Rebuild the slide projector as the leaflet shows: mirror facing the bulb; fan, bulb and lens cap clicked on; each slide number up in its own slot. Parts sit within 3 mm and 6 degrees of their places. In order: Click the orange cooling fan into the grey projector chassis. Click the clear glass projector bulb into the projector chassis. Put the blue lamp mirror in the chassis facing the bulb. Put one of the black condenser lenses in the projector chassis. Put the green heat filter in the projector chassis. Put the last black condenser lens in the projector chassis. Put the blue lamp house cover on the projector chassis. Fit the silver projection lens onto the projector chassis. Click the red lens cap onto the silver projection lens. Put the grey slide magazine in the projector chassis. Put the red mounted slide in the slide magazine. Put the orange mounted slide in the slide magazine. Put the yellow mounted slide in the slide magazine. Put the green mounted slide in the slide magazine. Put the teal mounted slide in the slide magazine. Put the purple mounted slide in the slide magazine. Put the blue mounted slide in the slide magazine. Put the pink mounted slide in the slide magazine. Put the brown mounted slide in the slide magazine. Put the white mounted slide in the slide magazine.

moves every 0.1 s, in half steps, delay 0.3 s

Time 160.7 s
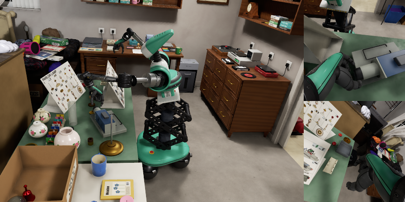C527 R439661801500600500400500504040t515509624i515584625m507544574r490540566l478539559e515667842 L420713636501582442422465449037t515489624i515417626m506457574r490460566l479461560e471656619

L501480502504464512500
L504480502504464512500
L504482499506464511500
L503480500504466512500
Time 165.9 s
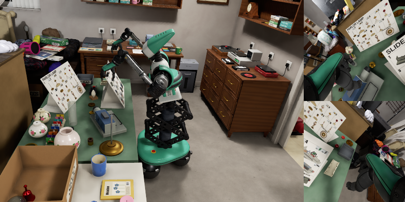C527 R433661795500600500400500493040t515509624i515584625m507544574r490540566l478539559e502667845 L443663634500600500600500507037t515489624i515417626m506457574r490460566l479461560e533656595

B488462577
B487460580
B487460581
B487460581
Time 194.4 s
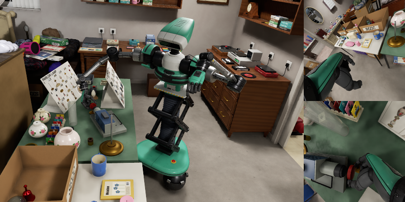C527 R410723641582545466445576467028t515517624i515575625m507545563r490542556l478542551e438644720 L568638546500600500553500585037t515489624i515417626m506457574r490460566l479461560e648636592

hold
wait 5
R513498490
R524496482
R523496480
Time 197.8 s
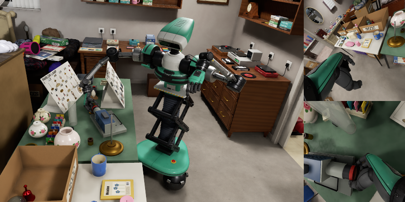C527 R416723634582546466444576468027t511517624i514574625m507545563r490543556l478542551e437644718 L568638546500600500553500585037t515489624i515417626m506457574r490460566l479461560e648636592

R494498509
R494498512
Rt502519497
R496500505
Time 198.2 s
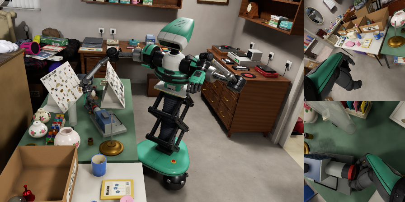C527 R416723635582545466444576467027t515518624i515574625m507545563r490543556l478542551e437644719 L568638546500600500553500585037t515489624i515417626m506457574r490460566l479461560e648636592

hold
hold
hold
hold
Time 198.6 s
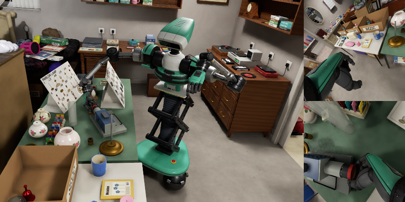C527 R415723636582545466444576467027t516518625i515574625m507545563r490543556l478542551e438644720 L568638546500600500553500585037t515489624i515417626m506457574r490460566l479461560e648636592

hold
Rt501519496
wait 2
R503498498
R505498494
R506500491
R504500492t500514497i502485497
R502498496t500505499i501495499
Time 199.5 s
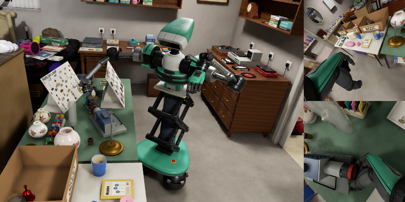C527 R415723636582545466444576467027t515518624i515574625m507545563r490543556l478542551e438644720 L568638546500600500553500585037t515489624i515417626m506457574r490460566l479461560e648636592

Rt500499500i500501500
R502498499i500501500
Rt501498500i500501500
Rt501498500i500501500
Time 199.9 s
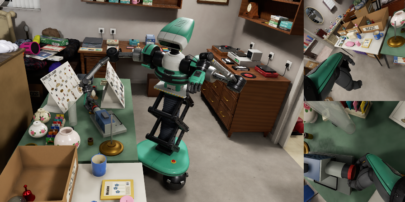C527 R416723634582545466444576467028t515517624i515575625m507545563r490543556l478542551e437644719 L568638546500600500553500585037t515489624i515417626m506457574r490460566l479461560e648636592

Rt500495500i500505500m500499502r500499501l500499501
Rt500494500i501507500m500499505r500500503l500500503
Rt500496500m500498507r500499504l500499504
Ri500502500m500499507l501497504
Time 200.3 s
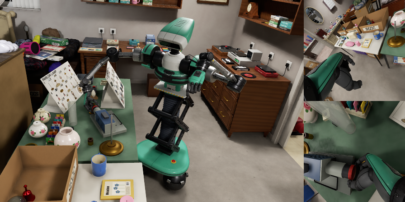C527 R416723634582545466444576467031t515515624i514578625m507545563r490543556l478542551e437644719 L568638546500600500553500585037t515489624i515417626m506457574r490460566l479461560e648636592

Rm500500506r501497504l501497504
Rr500498504l501499503
Rl500501503
Rr500500502l501500502
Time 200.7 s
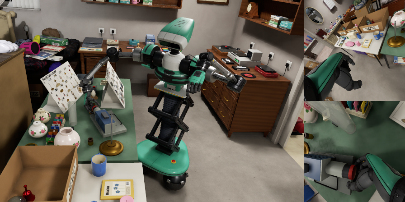C527 R416723634582545466444576467038t515510624i515584625m507543570r490542560l478540555e437644719 L568638546500600500553500585037t515489624i515417626m506457574r490460566l479461560e648636592

Rr500500502
hold
R498496501
R492484503
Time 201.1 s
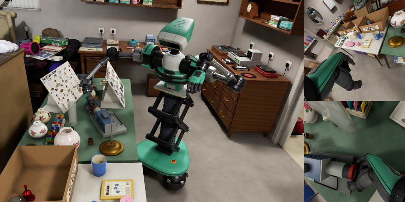C527 R416723634582545466444576467038t515510624i515583625m507544574r490540565l479539559e437644719 L568638546500600500553500585037t515489624i515417626m506457574r490460566l479461560e648636592

R486468505
R479452508
R476444511
R480454510i501497500
R486468505
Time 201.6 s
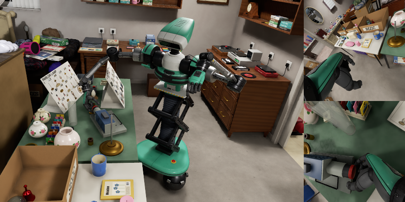C527 R414719635582545465444576467039t515510624i515585625m507544574r490540566l479539559e438643721 L568638546500600500553500585037t515489624i515417626m506457574r490460566l479461560e648636592

R494484502
Ri500501500
hold
hold
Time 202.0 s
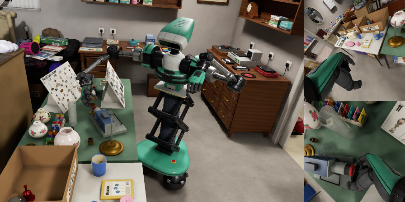C527 R411710637582546466444576467038t515510624i515583625m507544574r490540566l479539560e438641722 L568638546500600500553500585037t515489624i515417626m506457574r490460566l479461560e648636592

Ri500501500m499500501
Rt500495501i502507501m499501512
Rt500487501i504513501m498509532
Rt500482499i506519499m499538546
Rt500484498i506512499m501559537
Rt500490498i505508498m502544518
